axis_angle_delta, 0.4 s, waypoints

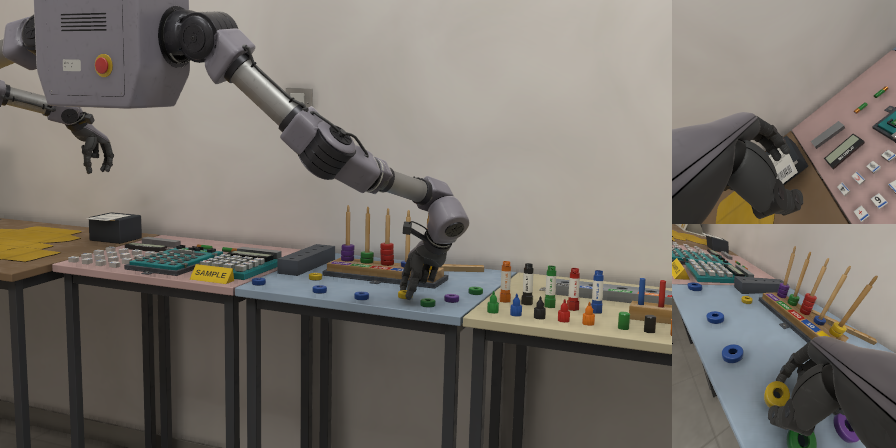R 348 -552 26, -19 23 -96, 85 53 -5, 16, tips 15 24 124, 22 68 126, 5 44 72, -11 40 64, -27 38 59. L 439 462 243, 0 0 -100, -100 0 0, 48, tips 15 -15 124, 23 -78 125, 5 -78 125, -11 -40 66, -27 -38 59. Base. Camera -1507 -1339 526, 87 46 -17, 47 -88 1

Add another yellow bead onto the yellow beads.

right position: 5.4 0.8 7.3; rotation: -0.01 0.01 -1.00 14.2; gripper: 0.1; thumb: 0.1 1.0 -0.2; index: -0.1 -0.8 -0.2; middle: 0.0 0.0 -0.5; ring: 0.0 0.0 -0.5; little: 0.0 0.0 -0.3
left position: 0.0 0.0 0.0; gripper: 4.8; thumb: 0.0 0.0 0.0; middle: 0.0 0.0 0.0; ring: 0.0 0.0 0.0; little: 0.0 0.0 0.0
base: 0.0 0.0 0.0
